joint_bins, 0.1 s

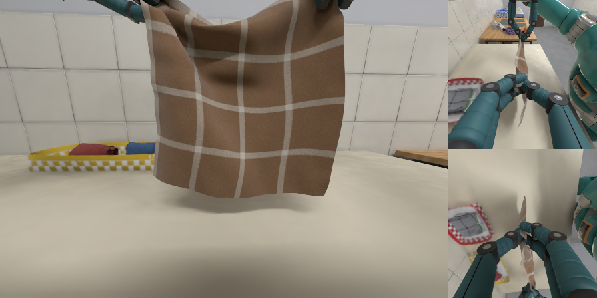R joints 127 72 -50 117 124 -106 -87, 379 -140 1069, 1 13 -99, -99 15 1, 0, tips 0 -4 146, 12 4 147, -12 3 148. L joints 81 84 -25 122 -38 55 -131, 396 72 1069, -9 -91 -41, -99 10 -1, 0, tips 0 4 145, 12 -1 147, -12 -4 148. Torso joints 358. Base. Head -3 12. Camera 185 -5 933, 98 -5 -21, -5 -100 0

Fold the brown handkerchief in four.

127 128 128 129 128 129 128 0 128 128 128 128 128 128 128 128 128 126 129 129 129 128 127 127 0 128 128 128 128 128 128 128 128 128 128 128 128 128 128 128
